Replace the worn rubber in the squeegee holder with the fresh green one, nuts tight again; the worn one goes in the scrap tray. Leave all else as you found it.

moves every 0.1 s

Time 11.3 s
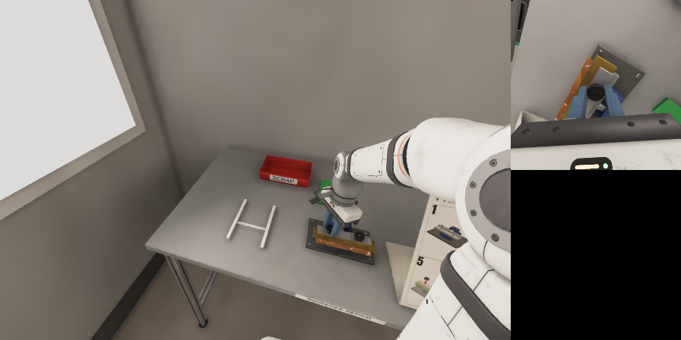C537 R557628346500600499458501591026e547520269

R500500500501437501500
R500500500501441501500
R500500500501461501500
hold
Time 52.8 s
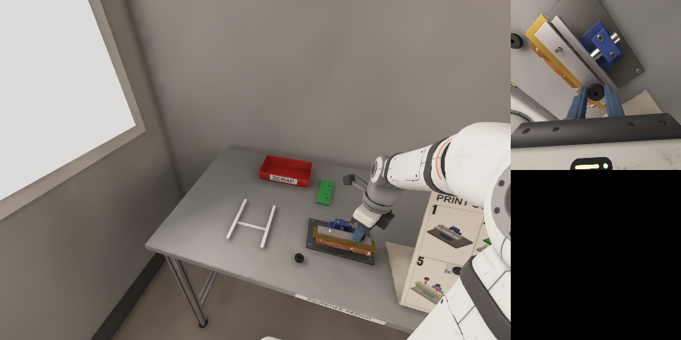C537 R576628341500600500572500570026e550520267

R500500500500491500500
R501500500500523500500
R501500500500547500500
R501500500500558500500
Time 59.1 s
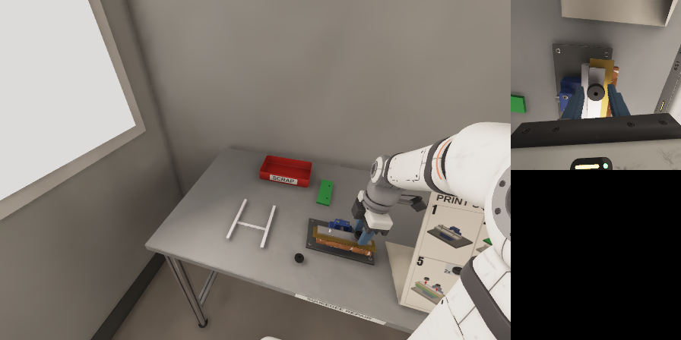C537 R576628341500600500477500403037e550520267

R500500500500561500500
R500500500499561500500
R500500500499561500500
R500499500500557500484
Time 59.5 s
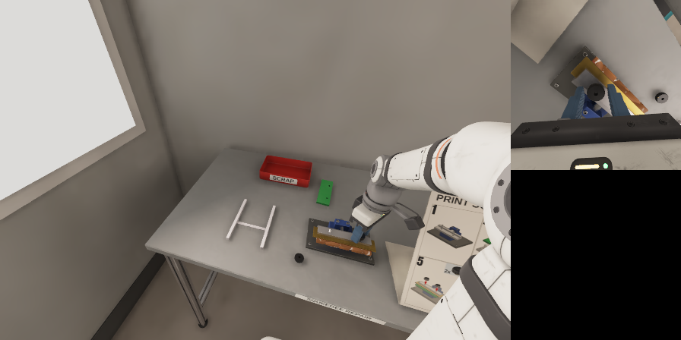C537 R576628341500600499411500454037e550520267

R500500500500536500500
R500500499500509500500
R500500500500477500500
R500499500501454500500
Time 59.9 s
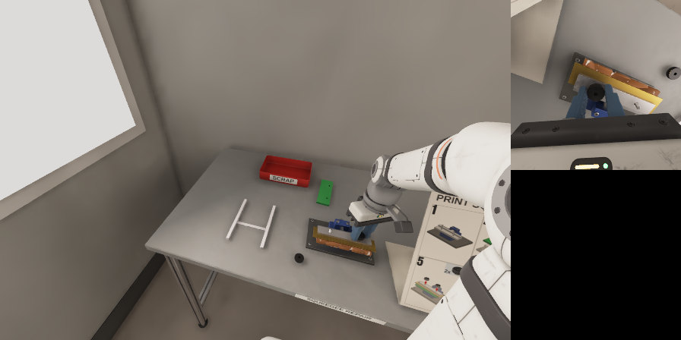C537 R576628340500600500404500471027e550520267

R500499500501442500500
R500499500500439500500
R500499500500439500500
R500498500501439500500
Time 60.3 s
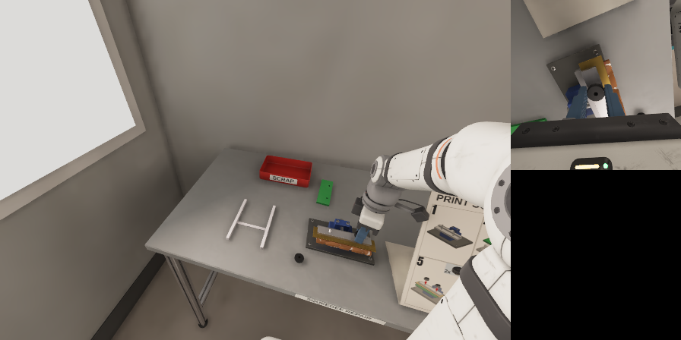C537 R576628341500600500457500410027e550520267

R500498500501439500500
R500498500500439500500
R500498500500439500500
R500498500500439501500
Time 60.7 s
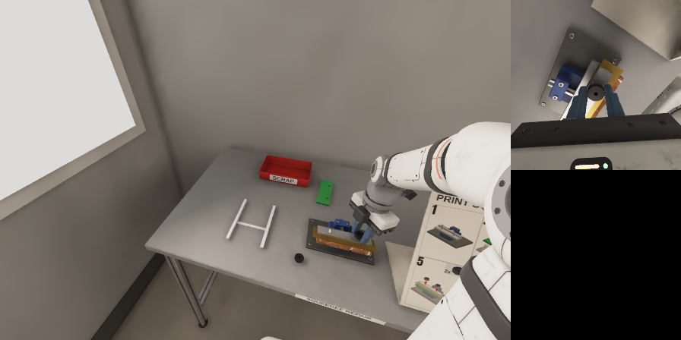C537 R576628341500600500541500409027e550520267

R500498500500439501500
R500497499501439500500
R500497499501439500500
R500497499500439500500
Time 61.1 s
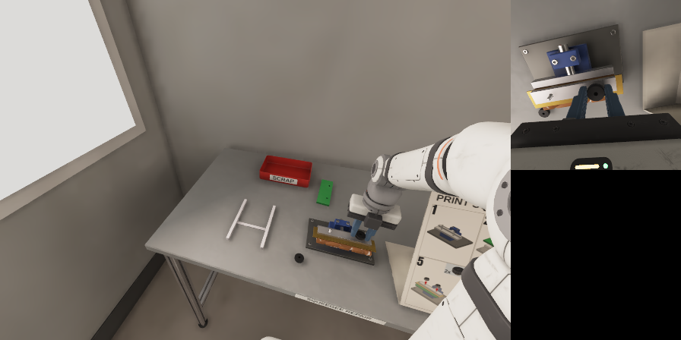C537 R576627341500600501596500472027e550520266

R500500500500439500500
R500500500500439500500
R500499500500439500500
R500499500500443500500
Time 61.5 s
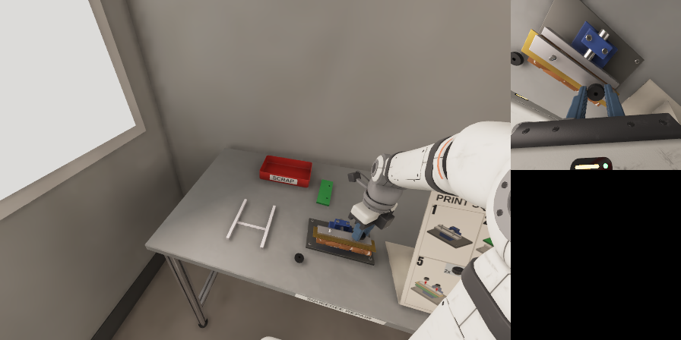C537 R576627341500600500584500554027e550520266

R500500500500463500500
hold
hold
hold
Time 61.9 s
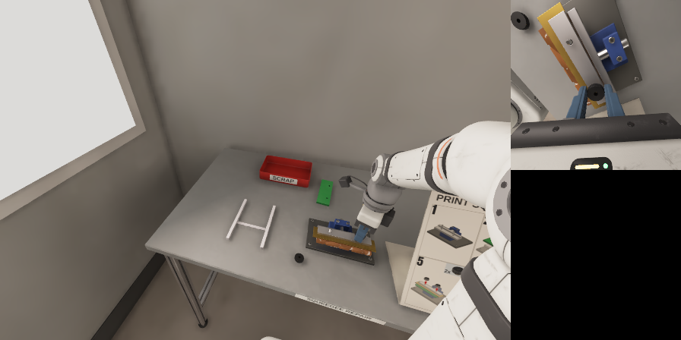C537 R576627341500600500562500578027e550520266

R500492500
R498485498500499500500
R487484492500496500500
R474489485500493501500
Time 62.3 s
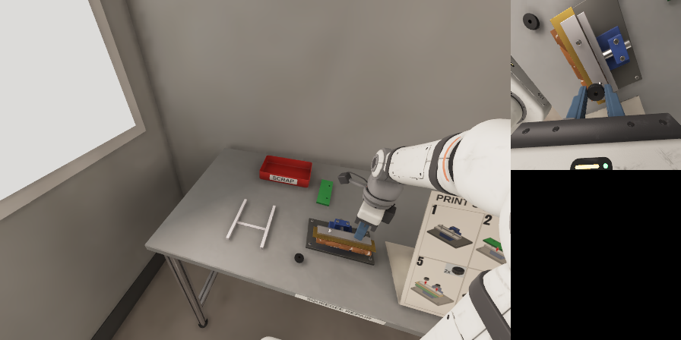C537 R573622339500600500559500580027e548519262

R462495479500491501500
R457501475500489500500
R457511475500487500500
R461521478500486501500
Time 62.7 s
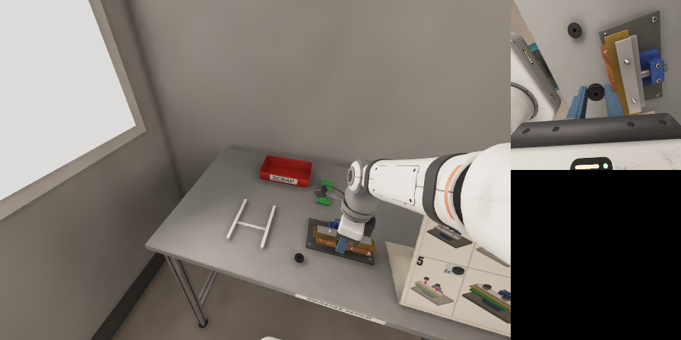C537 R556624329501600500545499589027e545519250

R474534486500486501500
R487544492499487501500
R496544497499489501500
R499536499500492500500
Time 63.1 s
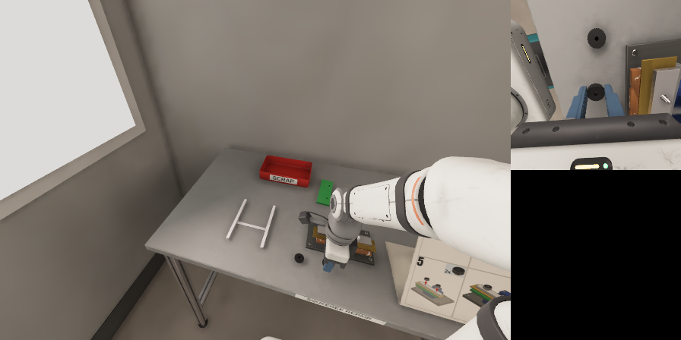C537 R551639326500600499531501595027e546519257

R500524499501495500500
R500515500501498500511
R500507500
hold
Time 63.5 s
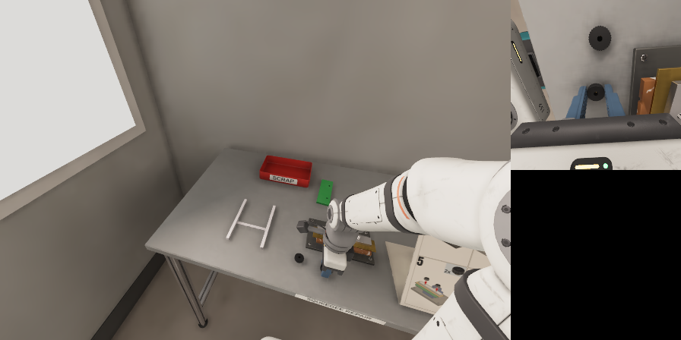C537 R551646326500600500527500596032e546519263

R500500500
hold
hold
hold
hold
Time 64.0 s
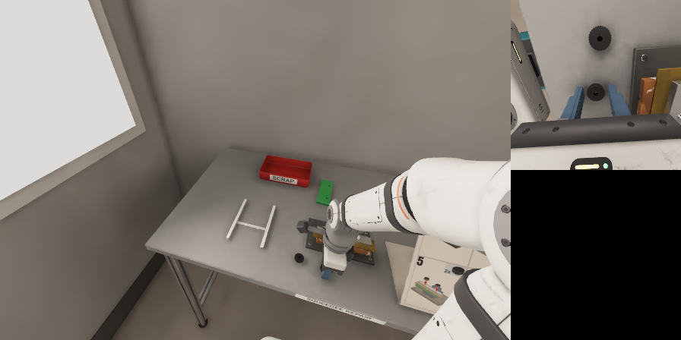C537 R551646326500600500527500596038e546519263

R500492500
R500482500500500500503
R500470500
R500462501
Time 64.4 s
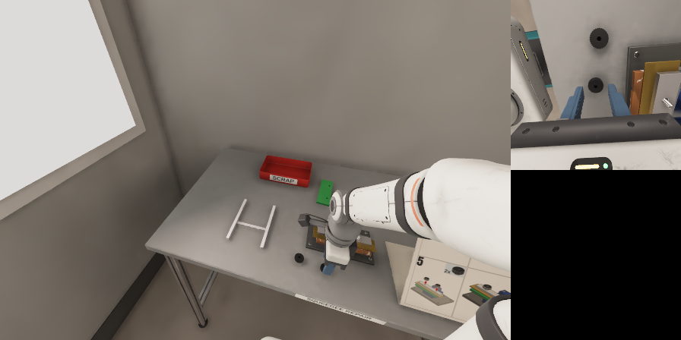C537 R551638326500600500527500596041e546519257

R503456504
R508456509
R518466519499501500500
R526480529
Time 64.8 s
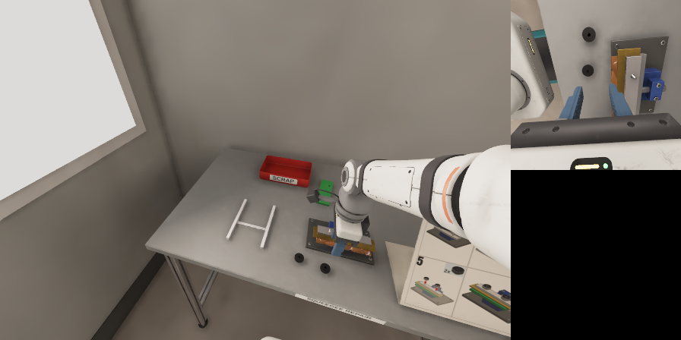C537 R556622331500600500527500596041e545519250

R529494533500501500500
R527501530500501500500
R521503522
R514503515
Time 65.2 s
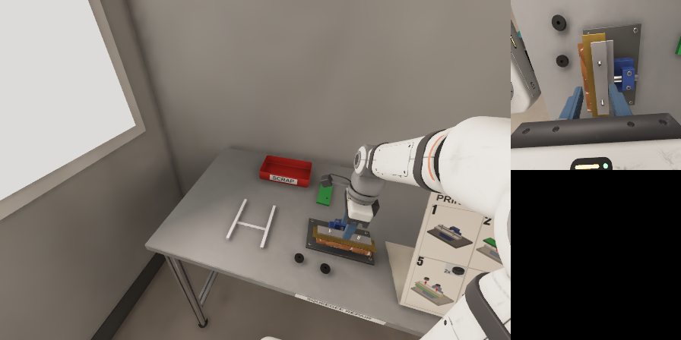C537 R565622342499600500528501596041e547519262

R507502508
hold
hold
hold
R500506499
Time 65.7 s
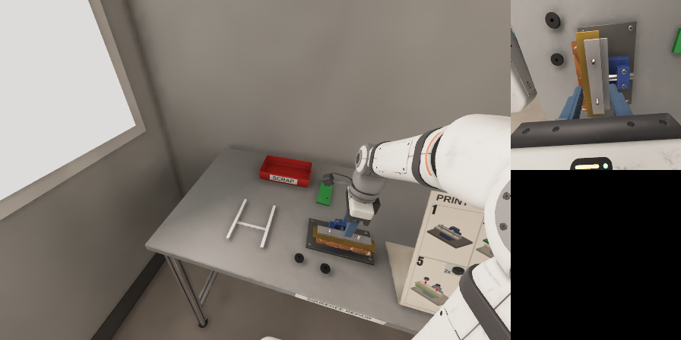C537 R566622344500600500528500596041e548520264

R500512500
R500518500
R500519500
R500516499
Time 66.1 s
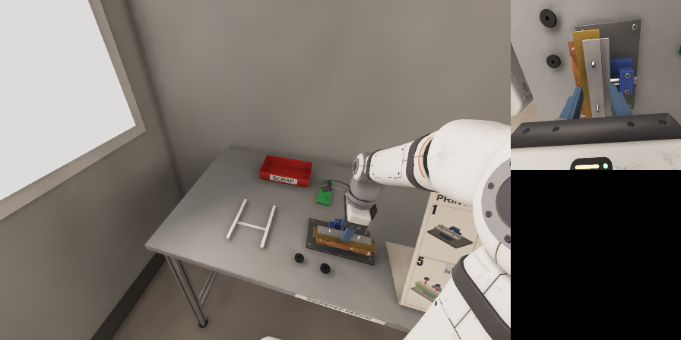C537 R566629343500600500528500596041e549520268

R500511499
R500506500
hold
hold
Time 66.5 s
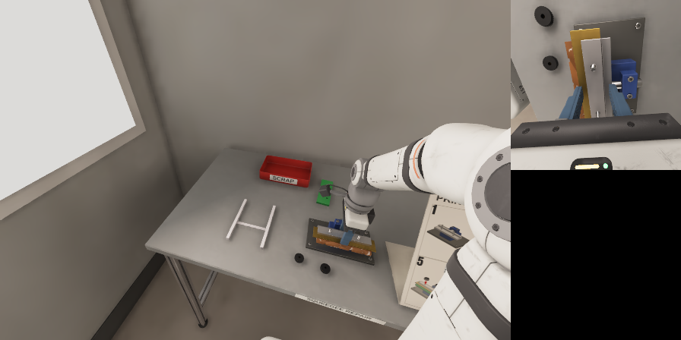C537 R566632343500600500528500596041e549520270

R500499500500500500476
hold
R500500500
hold
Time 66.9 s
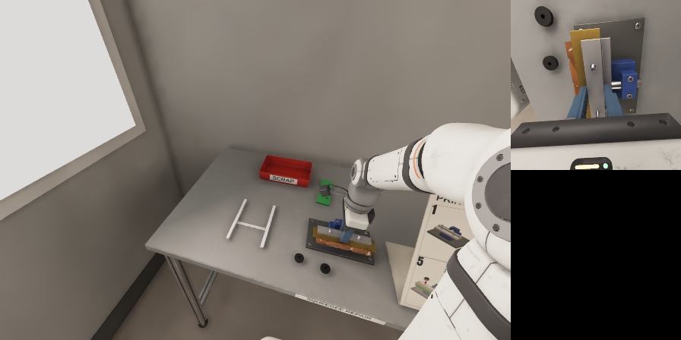C537 R566632343500600500528500596025e549520269

hold
hold
hold
R500500500500500500504
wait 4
R500492500
R500483500
R498474500501500500500
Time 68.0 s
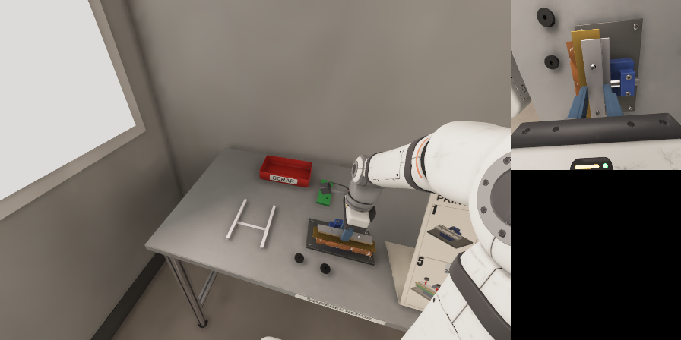C537 R566628343500600500528500596024e549520267

R493471501503500499500
R477473507509500499500
R459479511515500499500
R444487514518500500500
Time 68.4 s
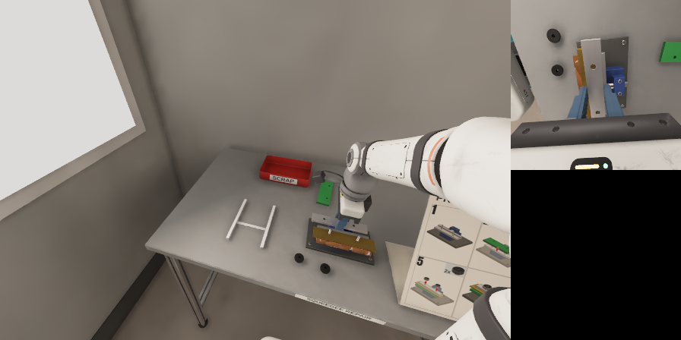C537 R558618346501599511528489595024e546519257

R437493515518500503500
R434499514513500505500
R434504512507499507500
R434510511500499506500
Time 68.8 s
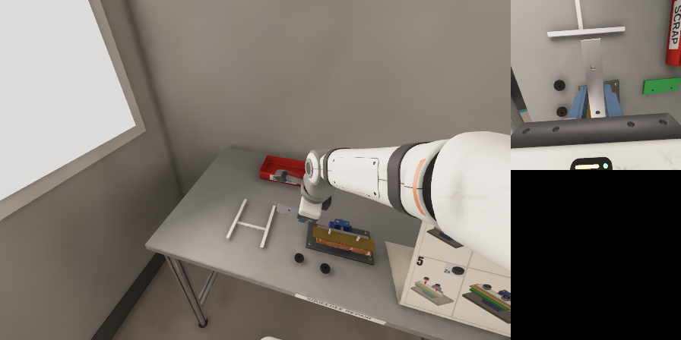C537 R532617351497595530529473592024e546519252

R435515510493499504500
R437520508487499501500
R440525506483500498500
R448532504482500496500
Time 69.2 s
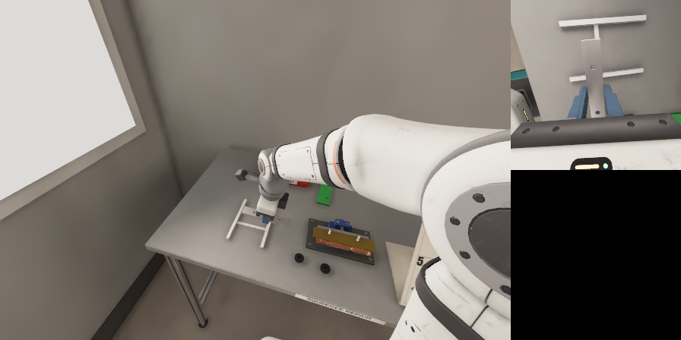C537 R506624354495599515529487595024e539521271

R458539503485500496500
R475541502491500497500
R489537501496500499500
R498527500
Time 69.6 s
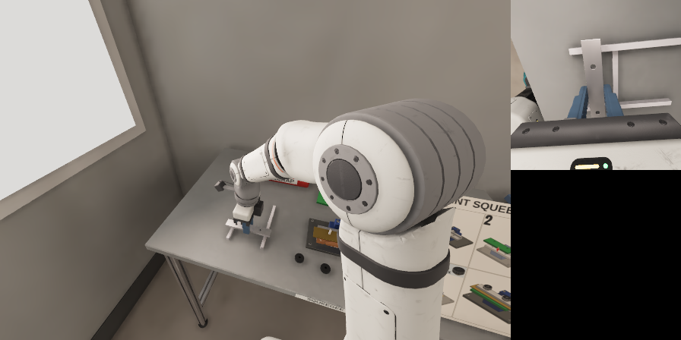C537 R494640355500600500529500596024e529526288

R500517499500500500511
R501508499500500500500
hold
hold
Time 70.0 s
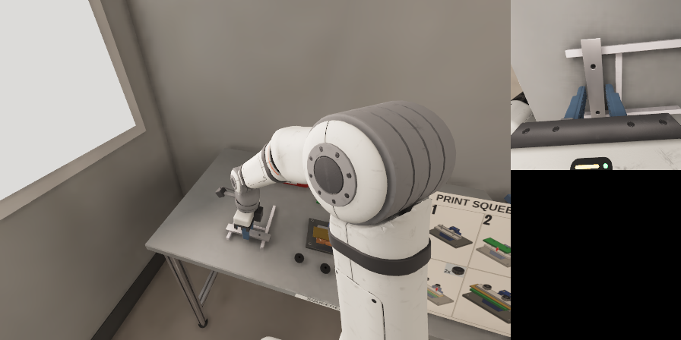C537 R494644355500600500529500596031e527528291

hold
hold
R500491500
R501481500501500500513
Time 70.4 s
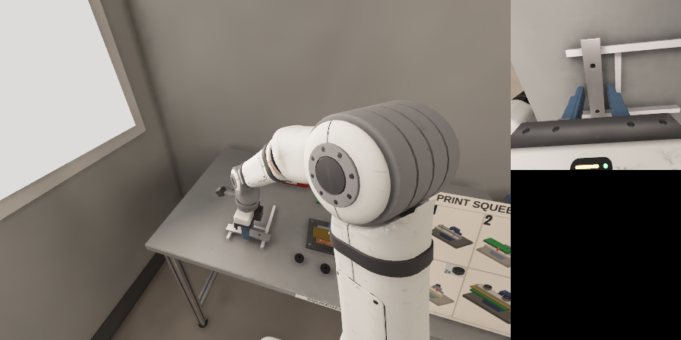C537 R494642355500600500529500596035e528527290

R507469500503500501500
R517464498506500503500
R534465496512500505500
R548470494516500505500
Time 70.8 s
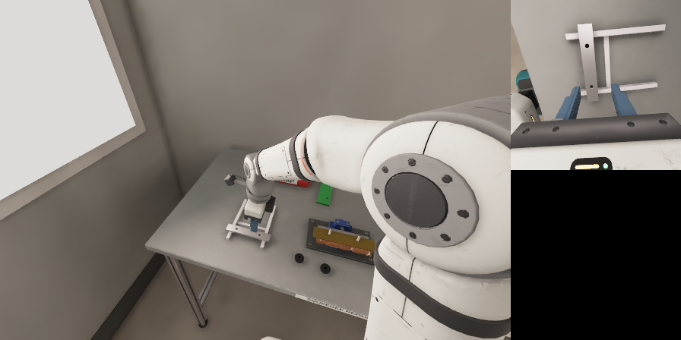C537 R504629354495599512529490595048e536522277

R556475493517500503500
R558479493515501501500
R559482492510501498500
R561485490504501496500
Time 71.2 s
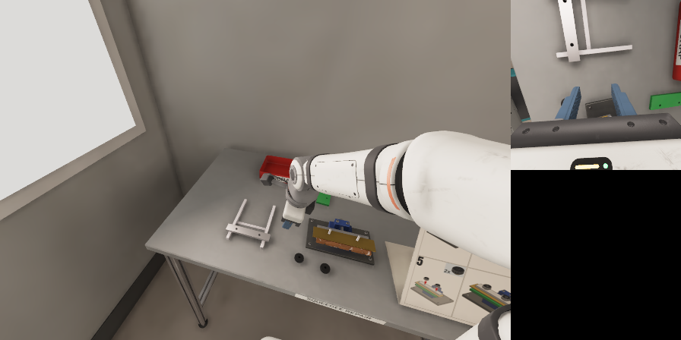C537 R528620351494595530530473592048e545519256

R562490488497500494500
R563494487491500494500
R563497485485500495500
R561502485481501497500
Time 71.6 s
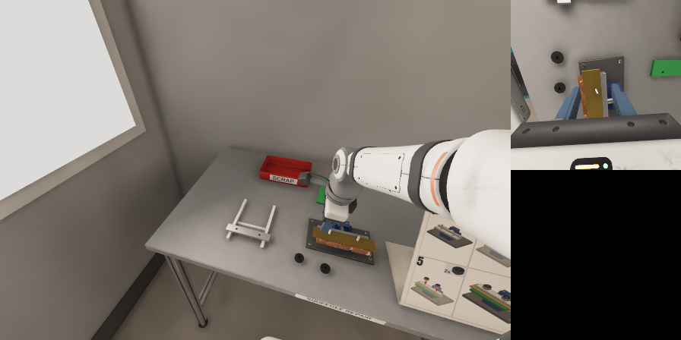C537 R553618345500599516528484595048e546519252

R550516486482501499500
R536529490486500500500
R519533494492500500500
R507528497
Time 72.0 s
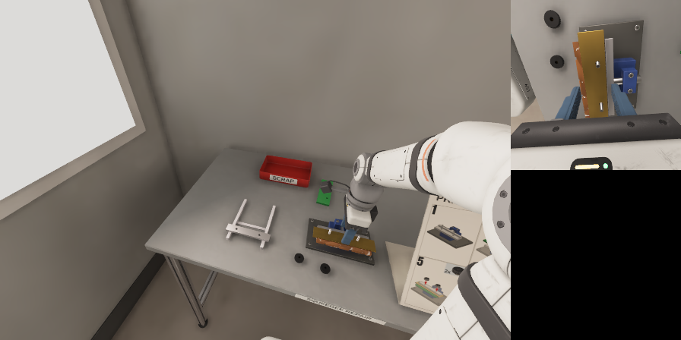C537 R566628342499600500529500596048e548520265

R501519499
R500511500500500500482
R500505500
R500502500
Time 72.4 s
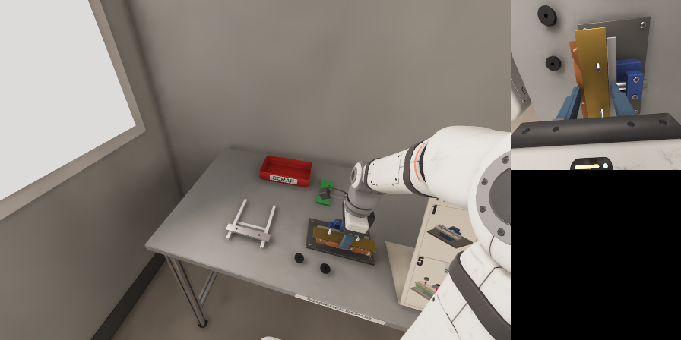C537 R566633342499600500529500596042e549520268

hold
R500500500
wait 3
R500491500
R500482500
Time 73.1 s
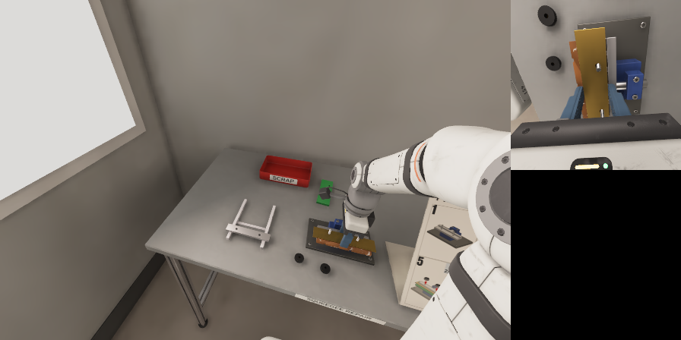C537 R566632342499600500529500596038e549520268

R499474501501500499500
R495471504502500499500
R481472513508500499500
R465476523515500499500
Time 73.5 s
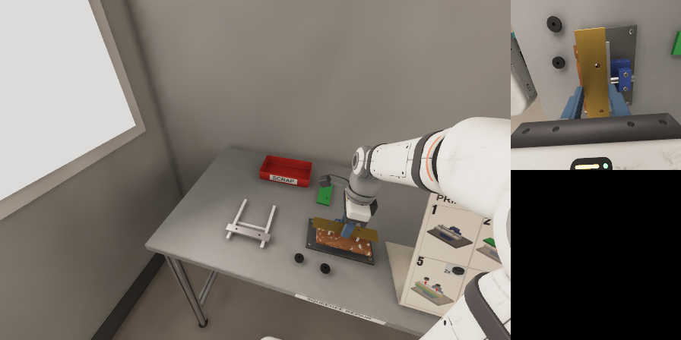C537 R563621344501600505529495596038e547519261

R451484531519500500500
R444491535519499502500
R441498536515499504500
R440503534509499505500
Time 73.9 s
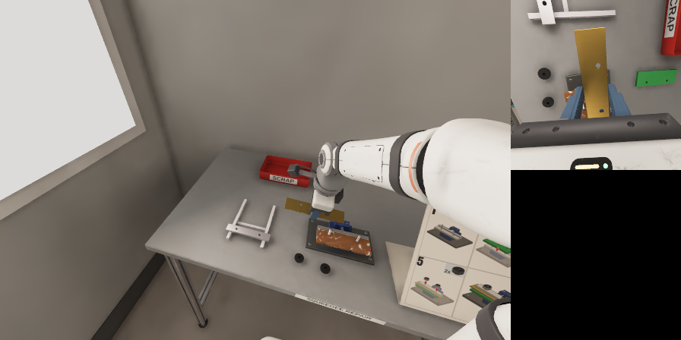C537 R541617357499596528529473592038e545519258

R440510533501500505500
R441515531494500504500
R443520528487499501500
R445524525483499499500
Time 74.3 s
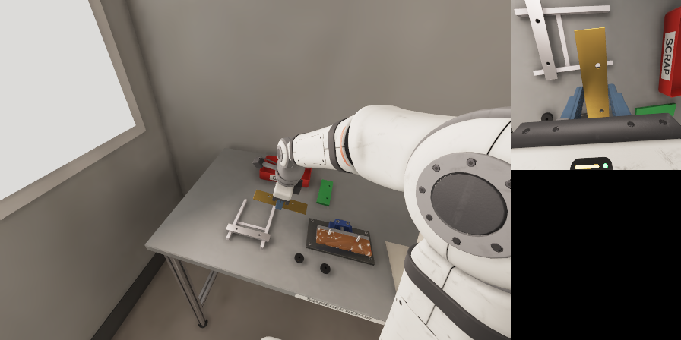C537 R518622369495597522529480594038e540522277

R452532522482500497500
R461539518484500497500
R476541511490500498500
R489538504496500499500
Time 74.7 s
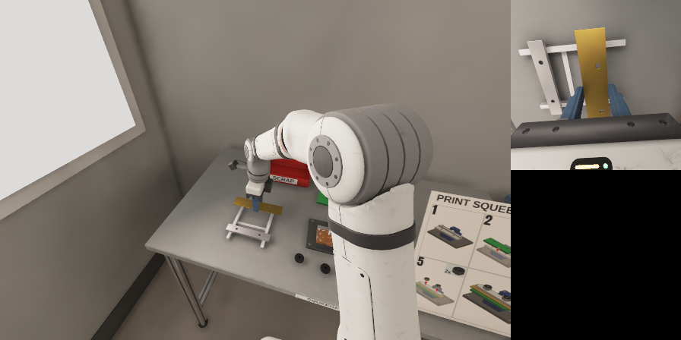C537 R502636376500600501529500596038e529532300

R498527500
R500517500500500500510
R501508500
hold
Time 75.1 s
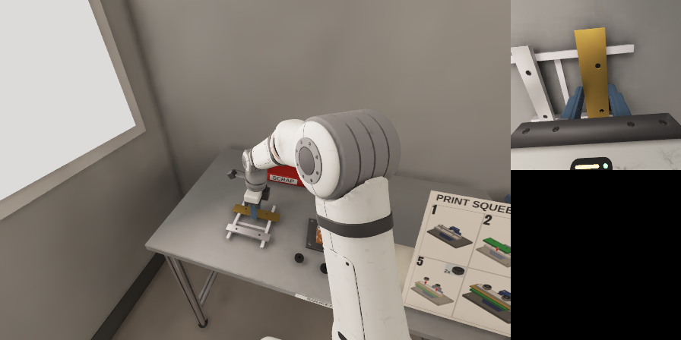C537 R501644377500600500529500596039e527535305

hold
hold
hold
hold
R500490500
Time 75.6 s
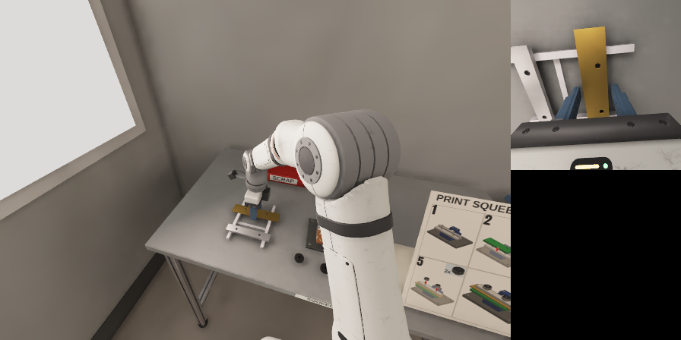C537 R501645377500600500529500596048e527535305

R501480499501500500510
R507469496503500501500
R516464492507500502500
R531465486513500504500
